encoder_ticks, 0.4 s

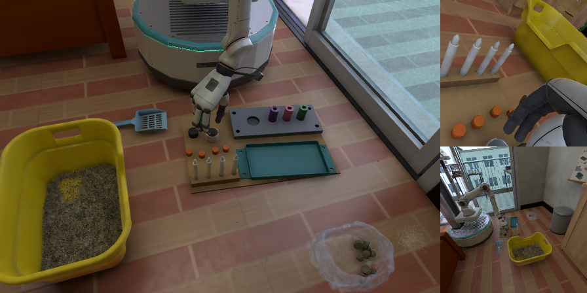R joints -8 60 117 73 -41 5, 544 -34 88, -1 0 -100, 64 -77 -1, 42, tips 21 35 176, 34 98 178, 9 98 178, -14 57 94, -30 55 84. Torso joints 24. Base. Camera 1289 -137 895, -61 11 -78, 14 99 4
1956,2728,3378,2883,1586,2105,42,21,35,176,34,98,178,9,98,178,-14,57,94,-30,55,84,24,0,0,2048

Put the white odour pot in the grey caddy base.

1956,2745,3367,2881,1576,2114,42,21,35,176,34,97,178,9,97,178,-14,57,93,-30,56,84,24,0,0,2048
